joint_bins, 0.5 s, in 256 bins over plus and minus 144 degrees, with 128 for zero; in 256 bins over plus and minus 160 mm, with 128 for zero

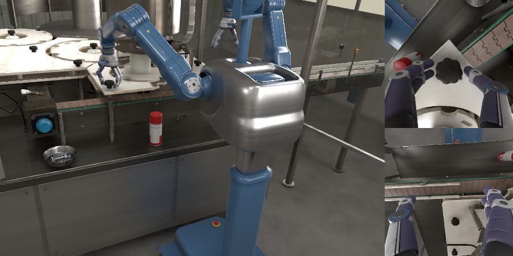R joints 161 0 80 0 -81 -90, 547 -225 492, 0 0 -100, 0 100 0, 126, tips 0 -75 146, 12 74 147, -12 74 147. L joints 151 31 85 -30 -64 -138, 554 422 330, 0 0 -100, 71 71 0, 58, tips 0 38 146, 12 -36 147, -12 -37 147. Torso joints 745. Camera -998 793 905, 78 -43 -46, -45 -89 7

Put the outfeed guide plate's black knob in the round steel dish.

128 128 128 128 128 128 255 128 128 128 128 128 128 128 128 128 128 128 128 128 128 128 95 128 124 128 128 132 128 128 132 128 128
